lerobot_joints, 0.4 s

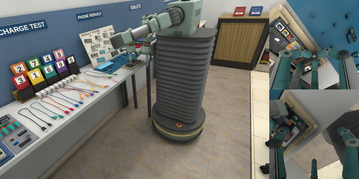R joints 81 -16 -107 107 -142 98 81, 288 162 815, 16 5 -99, -95 -27 -17, 142, tips 0 -81 146, 68 39 146, -68 39 146. L joints 69 45 -87 123 -146 103 43, 411 184 818, 10 -3 -100, 99 -6 10, 17, tips 0 18 132, 14 -7 132, -15 -6 132. Torso joints 349. Base. Camera -328 1200 1310, 49 -68 -54, -84 -54 -8
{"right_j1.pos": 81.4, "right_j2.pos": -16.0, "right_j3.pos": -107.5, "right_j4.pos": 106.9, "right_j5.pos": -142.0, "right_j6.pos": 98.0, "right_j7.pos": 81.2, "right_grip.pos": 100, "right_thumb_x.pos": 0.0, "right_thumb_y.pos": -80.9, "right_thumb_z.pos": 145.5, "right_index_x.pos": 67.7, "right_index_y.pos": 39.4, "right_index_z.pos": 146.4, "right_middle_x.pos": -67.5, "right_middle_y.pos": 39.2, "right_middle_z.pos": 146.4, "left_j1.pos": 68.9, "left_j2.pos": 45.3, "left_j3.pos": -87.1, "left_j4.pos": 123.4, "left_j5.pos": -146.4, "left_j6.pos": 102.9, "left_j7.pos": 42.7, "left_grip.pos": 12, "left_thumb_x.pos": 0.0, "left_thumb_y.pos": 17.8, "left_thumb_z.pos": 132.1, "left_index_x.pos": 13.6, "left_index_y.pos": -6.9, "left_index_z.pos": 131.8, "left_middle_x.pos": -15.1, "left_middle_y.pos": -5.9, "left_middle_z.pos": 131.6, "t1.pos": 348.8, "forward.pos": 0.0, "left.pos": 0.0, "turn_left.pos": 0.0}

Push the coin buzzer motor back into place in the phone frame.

{"right_j1.pos": 80.1, "right_j2.pos": -15.7, "right_j3.pos": -107.8, "right_j4.pos": 105.2, "right_j5.pos": -140.8, "right_j6.pos": 97.1, "right_j7.pos": 79.8, "right_grip.pos": 89, "right_thumb_x.pos": 0.0, "right_thumb_y.pos": -69.6, "right_thumb_z.pos": 148.6, "right_index_x.pos": 67.2, "right_index_y.pos": 39.5, "right_index_z.pos": 146.3, "right_middle_x.pos": -67.2, "right_middle_y.pos": 39.4, "right_middle_z.pos": 146.2, "left_j1.pos": 68.9, "left_j2.pos": 45.4, "left_j3.pos": -87.1, "left_j4.pos": 123.5, "left_j5.pos": -146.3, "left_j6.pos": 103.0, "left_j7.pos": 42.6, "left_grip.pos": 1, "left_thumb_x.pos": 0.0, "left_thumb_y.pos": 15.1, "left_thumb_z.pos": 131.4, "left_index_x.pos": 10.6, "left_index_y.pos": -5.4, "left_index_z.pos": 129.4, "left_middle_x.pos": -10.3, "left_middle_y.pos": -5.3, "left_middle_z.pos": 129.4, "t1.pos": 348.6, "forward.pos": 0.2, "left.pos": 0.1, "turn_left.pos": 0.0}
